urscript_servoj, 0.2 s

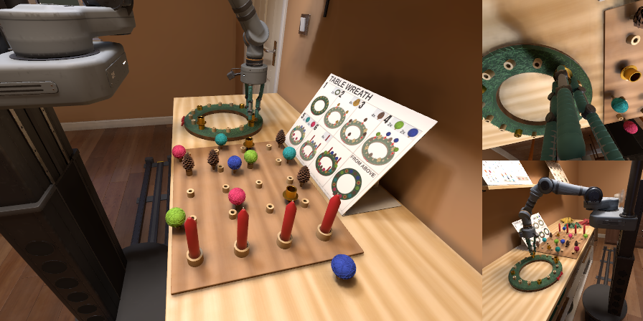R joints -55 36 68 76 -11 41 -19, 567 278 79, 1 0 -100, 47 -88 0, 27. Torso joints 892. Base. Camera 307 -585 457, 20 80 -56, 97 -23 3
servoj([-0.9685, 0.6265, 1.1948, 1.3263, -0.1894, 0.7174, -0.3335])
rq_move(202)
set_torso([0.892])
set_base([0.000, 0.000, 0.0000])

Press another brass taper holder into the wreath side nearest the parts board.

servoj([-0.9587, 0.6137, 1.2414, 1.2962, -0.1866, 0.7000, -0.3243])
rq_move(220)
set_base([0.000, 0.000, -0.0001])
